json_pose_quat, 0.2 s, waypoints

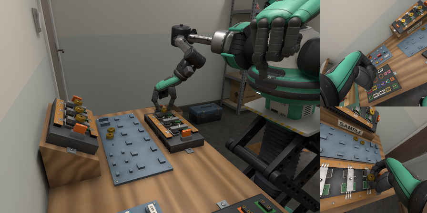R 428 -195 72, 2 -1 -100, 86 -51 2, 17, tips 11 30 123, 23 63 125, 6 61 124, -10 43 56, -22 42 51. L 431 242 306, 0 0 -100, -100 1 0, 0, tips 21 -44 81, 17 -48 125, 6 -43 74, -10 -40 66, -22 -38 60. Base. Camera 736 500 387, -36 -85 -38, -92 39 0
{"right": {"position": [0.428, -0.195, 0.072], "rotation": [0.010, 0.869, 0.495, 0.006], "gripper": 0.017, "thumb": [0.011, 0.030, 0.123], "index": [0.023, 0.063, 0.125], "middle": [0.006, 0.061, 0.124], "ring": [-0.010, 0.043, 0.056], "little": [-0.022, 0.042, 0.051]}, "left": {"position": [0.431, 0.242, 0.306], "rotation": [0.001, -0.702, 0.712, -0.001], "gripper": 0.000, "thumb": [0.021, -0.044, 0.081], "index": [0.017, -0.048, 0.125], "middle": [0.006, -0.043, 0.074], "ring": [-0.010, -0.040, 0.066], "little": [-0.022, -0.038, 0.060]}, "base": [0.000, 0.000, 0.000]}

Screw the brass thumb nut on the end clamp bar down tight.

{"right": {"position": [0.429, -0.193, 0.073], "rotation": [0.009, 0.869, 0.495, 0.002], "gripper": 0.003, "thumb": [0.014, 0.035, 0.122], "index": [0.023, 0.061, 0.124], "middle": [0.006, 0.060, 0.124], "little": [-0.022, 0.041, 0.051]}, "left": {"position": [0.431, 0.243, 0.306], "thumb": [0.021, -0.044, 0.080]}}
